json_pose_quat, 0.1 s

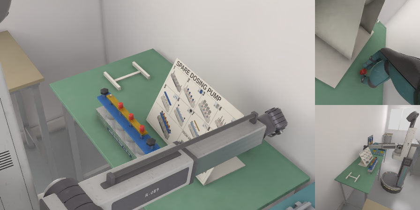R 788 232 30, 0 0 -100, -3 100 0, 24, tips 15 27 122, 24 66 123, 7 66 123, -8 31 78, -18 32 70. Base. Camera -95 -692 1220, 37 69 -63, 87 -49 -1
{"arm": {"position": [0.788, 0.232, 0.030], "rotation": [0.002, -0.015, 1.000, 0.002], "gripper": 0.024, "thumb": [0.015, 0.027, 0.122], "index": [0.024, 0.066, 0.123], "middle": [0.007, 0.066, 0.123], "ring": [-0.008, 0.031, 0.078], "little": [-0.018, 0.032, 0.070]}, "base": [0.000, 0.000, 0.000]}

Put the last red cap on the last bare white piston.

{"arm": {"position": [0.788, 0.232, 0.021], "rotation": [0.003, -0.015, 1.000, 0.002], "gripper": 0.000, "thumb": [0.015, 0.037, 0.122], "index": [0.024, 0.060, 0.122], "middle": [0.007, 0.060, 0.123], "little": [-0.018, 0.033, 0.070]}}
